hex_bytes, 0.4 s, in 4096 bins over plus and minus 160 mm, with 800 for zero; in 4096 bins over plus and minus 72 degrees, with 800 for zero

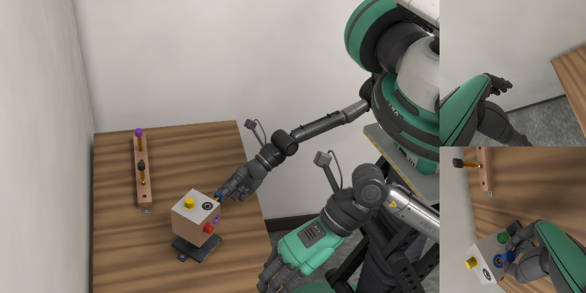R 13 1132 1071, -61 1 -79, -39 87 31, 13, tips 16 32 124, 23 62 125, 6 59 125, -10 43 56, -22 42 51. L 132 835 601, 0 100 1, 92 0 40, 96, tips 15 12 123, 21 -106 124, 4 -106 125, -13 -107 122, -28 -104 102. Base. Camera 2076, 0 67 75, 100 -1 0

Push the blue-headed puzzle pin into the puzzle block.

7FB7FD955800800800FFF800800800800800800800800800800800800800800800800800800800800800000800800800800800800800800800800800800800800800800800800
